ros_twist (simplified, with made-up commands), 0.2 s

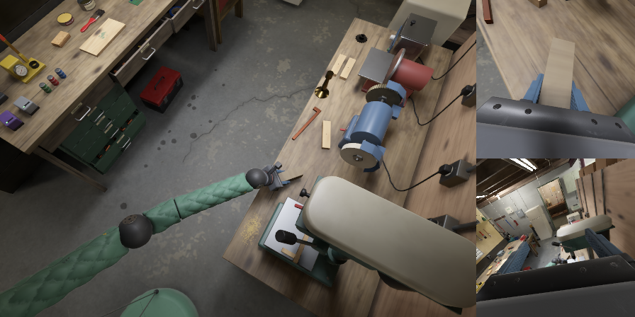R 340 -499 810, 100 -5 -7, -6 -99 -15, 110. L 1022 -391 33, 51 -55 -67, -73 -68 0, 45. Camera 569 -369 1204, 36 17 -92, 39 -92 -2

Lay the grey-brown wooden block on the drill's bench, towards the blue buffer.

right_twist: {linear: {x: 0.000, y: 0.000, z: 0.000}, angular: {x: 0.00, y: 0.00, z: 0.00}}
right_gripper: {position: 0.110}
left_twist: {linear: {x: 0.000, y: -0.002, z: -0.060}, angular: {x: 0.00, y: 0.00, z: 0.00}}
left_gripper: {position: 0.035}
